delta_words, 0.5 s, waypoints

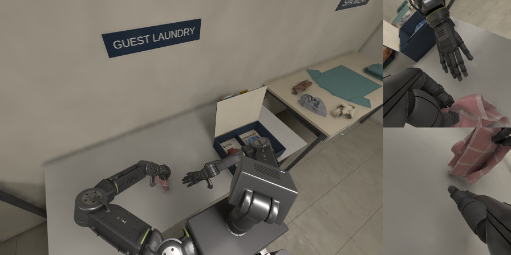R 83 1067 424, 14 99 -2, -98 14 12, 25, tips 47 87 63, 23 121 81, 3 129 86, -14 119 85, -33 103 71. L -108 969 415, -7 100 -4, -88 -8 -46, 0, tips 13 -30 104, 18 -44 106, 4 -41 106, -10 -39 103, -23 -39 92. Base. Camera 1116, 4 77 64, 100 -5 0

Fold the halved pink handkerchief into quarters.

R right 0 close 1t500500500i500499501m500499501r500502497 L left 9 down 9 near 5t501488496i499507497m500503498r500500500l500500500 B500500500
